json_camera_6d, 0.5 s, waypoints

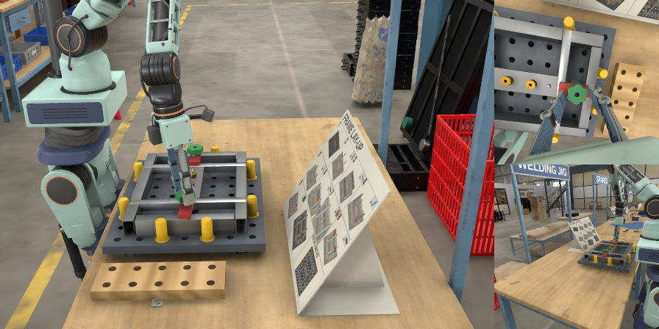R -142 59 1249, 12 91 39, 41 31 -86, 52. Base. Camera 1523, -2 -91 -42
{"arm": {"position": [-0.142, 0.059, 1.249], "rotation": [0.905, -0.266, 0.333, 0.408, 0.314, -0.857], "gripper": 0.052}, "base": [0.000, 0.000, 0.000]}

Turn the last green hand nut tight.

{"arm": {"position": [-0.141, 0.059, 1.250], "rotation": [0.270, -0.409, 0.872, 0.961, 0.054, -0.272], "gripper": 0.052}, "base": [0.000, 0.000, 0.000]}
